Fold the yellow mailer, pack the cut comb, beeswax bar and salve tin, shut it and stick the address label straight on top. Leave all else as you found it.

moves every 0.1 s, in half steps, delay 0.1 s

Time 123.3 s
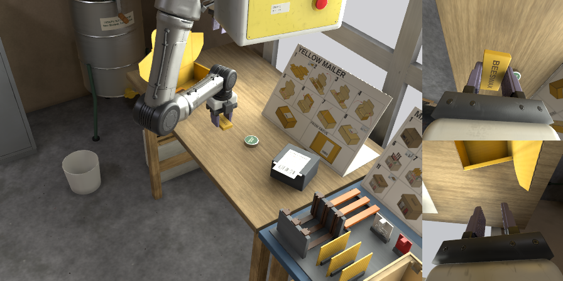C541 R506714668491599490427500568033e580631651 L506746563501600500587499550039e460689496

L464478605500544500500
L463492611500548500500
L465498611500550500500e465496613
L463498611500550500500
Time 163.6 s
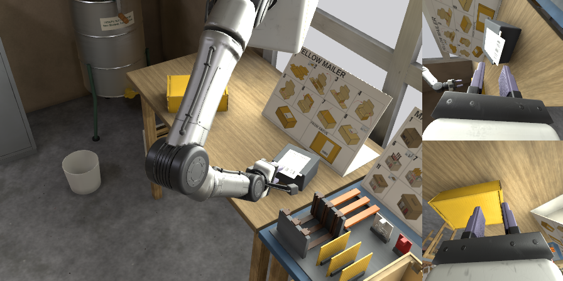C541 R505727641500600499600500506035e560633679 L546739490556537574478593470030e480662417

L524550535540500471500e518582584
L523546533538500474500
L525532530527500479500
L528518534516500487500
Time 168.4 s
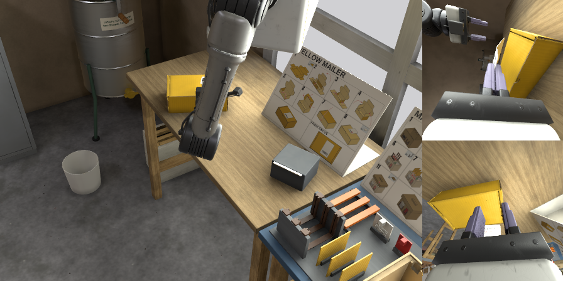C541 R505727642500600500600500506035e560633679 L494728602501512599501599488000e492693483

L472500563
L493502519498496500500
L497504496
hold
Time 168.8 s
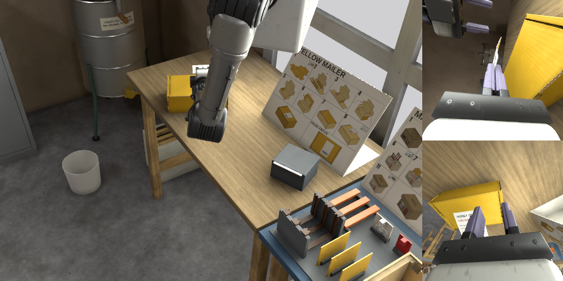C541 R505727642500600500600500506035e560633679 L489728614495513599501599487000e494693491

hold
hold
R478520487e475522494 L500530500500496500500
R456540477 L500556500500494500500e504498526
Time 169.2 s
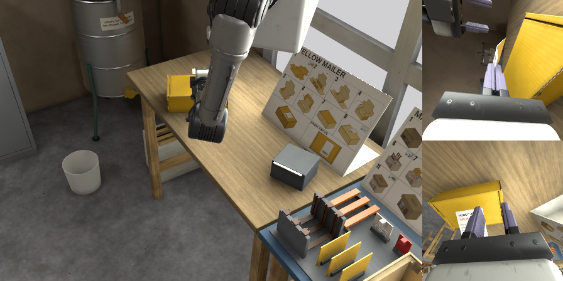C541 R505727642500600500600500506035e560633679 L489728613495514599501599486000e494693491

R445546472 L500558498500494500500e499496529
R447546474 L498548498e495494529
R447544474 L500546502e497492531
R451544475 L500542502
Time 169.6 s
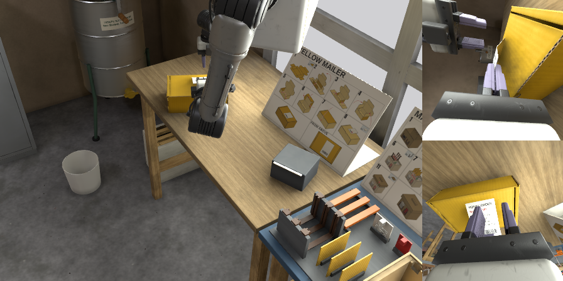C541 R493738636500600500600500506035e547647674 L489741613491513599501599487000e494691499

R471544484 L500524500
R491540495
R502532500
R502524500 L500502500
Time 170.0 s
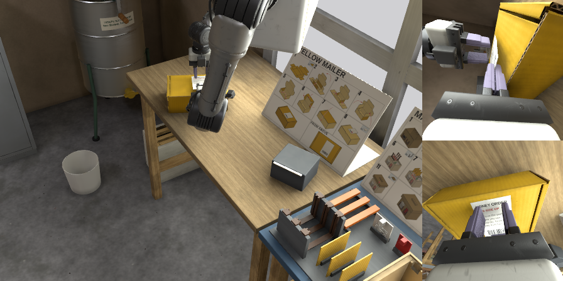C541 R488747633500600500600500506035e543653670 L489745613491513599501599487000e494691502

R500514500
hold
hold
L500496498500500500510
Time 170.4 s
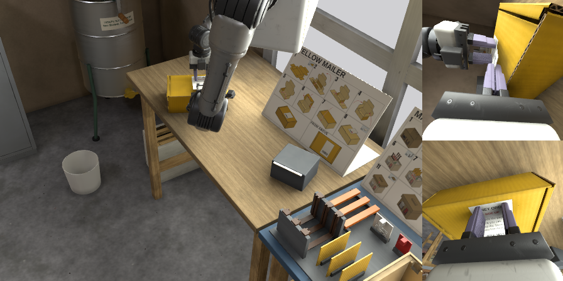C541 R488748633500600500600500506035e543654669 L489745614491514599501599487000e494691502

L500492498
hold
L499498496
L500498486
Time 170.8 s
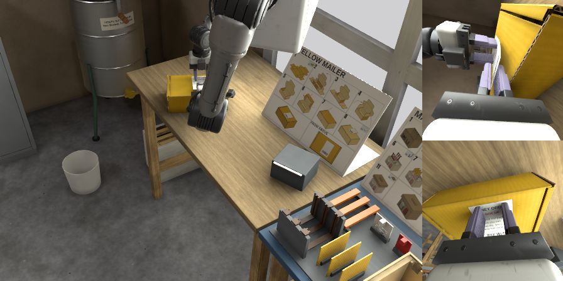C541 R488748633500600500600500506035e543654669 L489745613491514599501599487010e494691501

R500506500 L501498469
R499494496 L503496445
R500484488 L504492426
R503484465500500500500 L504486414
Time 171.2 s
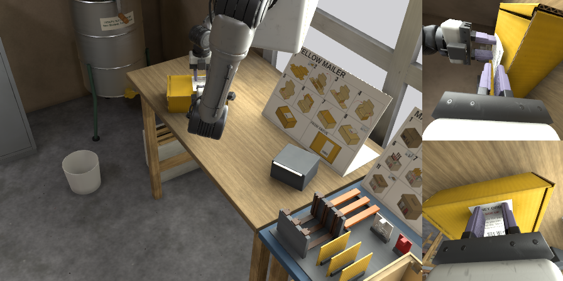C541 R488748633500600500600500506035e543654669 L490744607491514599501599486010e495693493

R504496447 L504478412500500500520
R503512455 L505468418
R500522478 L505458428500500500535
R499518496e491506493 L503454445
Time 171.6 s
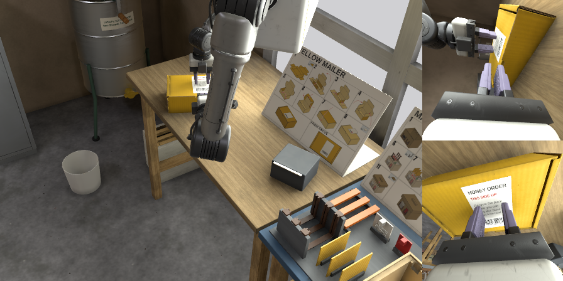C541 R489748623500600500600500506035e542658666 L491738586491515599501599486010e497693466

R500506500 L501456457
R501494496 L500474474
R502482489
R501482471
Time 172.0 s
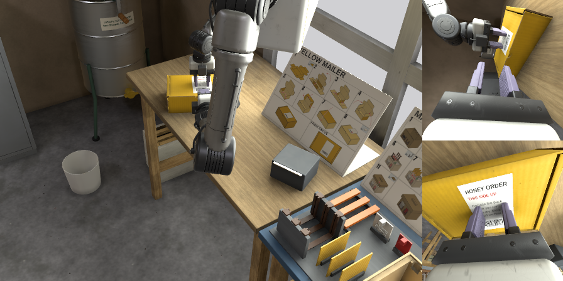C541 R489748622500600500600500506035e542657667 L491731578491515599501599485041e499691458

R501494453
R501512457
R500524478
R501520496
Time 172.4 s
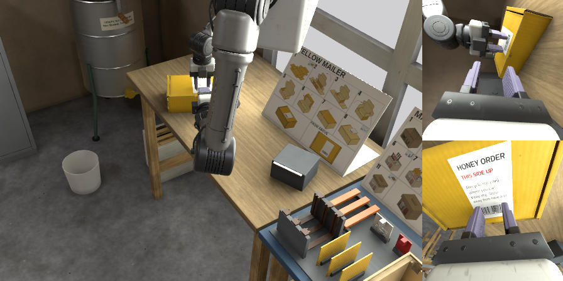C541 R489748614500600500600500506035e540661663 L491731578491514599501599486045e499691458

R500506500
R500492500
R500474502
R500446512e504470526
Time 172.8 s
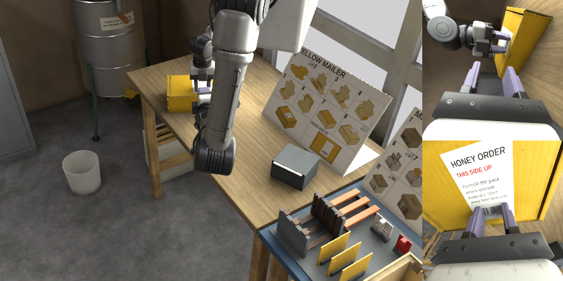C541 R489747614500600500600500506035e541660664 L491731578491514599501599486045e499691458

R500428522e508456535
R499426531e512454535
R499436531e513458528
R499462518
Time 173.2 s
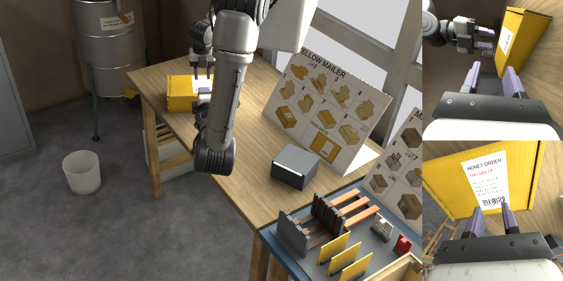C541 R489734618500600500600500505035e542653670 L491731579491514599501599486045e499691458

hold
hold
R500500500
hold
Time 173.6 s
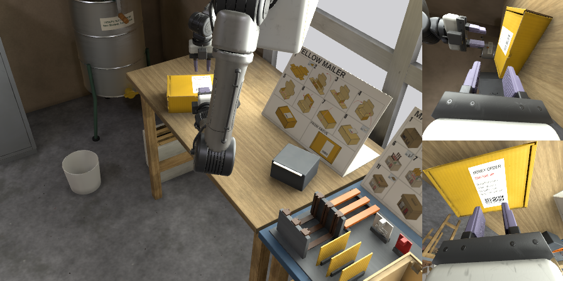C541 R489730621500600500600500506035e543650672 L491731578491514599501599486045e499691458

hold
hold
hold
hold
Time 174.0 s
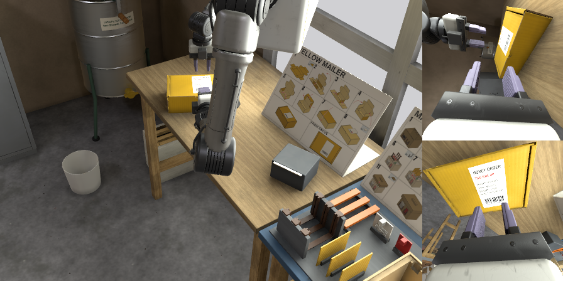C541 R489730621500600500600500506035e543650672 L491731578491514599501599486045e499691458

hold
hold
hold
hold
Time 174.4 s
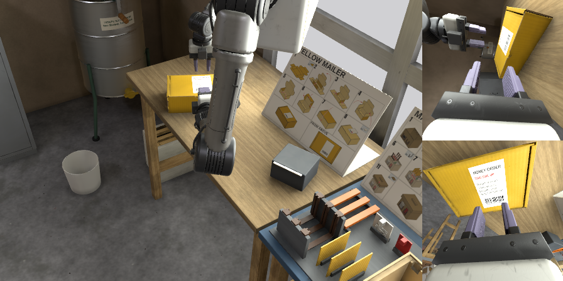C541 R489730621500600500600500506035e543650672 L491731578491514599501599486045e499691458

done
